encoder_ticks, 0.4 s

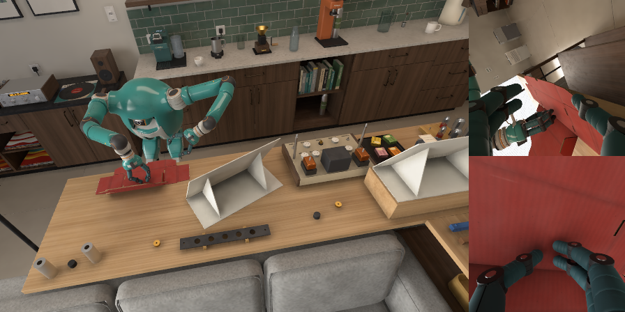R joints 131 20 -74 47 97 -85 -60, 622 114 890, 10 19 -98, -45 88 13, 13, tips 0 -14 143, 12 16 146, -12 16 147. L joints 114 119 -92 120 -17 49 69, 437 254 925, 21 -84 -50, 36 55 -76, 67, tips 0 42 145, 12 -42 146, -12 -42 146. Torso joints 325. Base. Camera 1511 638 1854, -73 -5 -68, 0 100 -7
3534,2277,1207,2585,3147,1085,1363,13,0,-14,143,12,16,146,-12,16,147,3343,3400,1004,3414,1852,2609,2828,67,0,42,145,12,-42,146,-12,-42,146,325,0,0,2048

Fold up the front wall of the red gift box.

3520,2273,1203,2584,3144,1097,1362,22,0,-23,149,12,17,147,-12,16,147,3304,3315,992,3461,1837,2468,2823,68,0,43,145,12,-42,146,-12,-42,146,324,0,0,2048
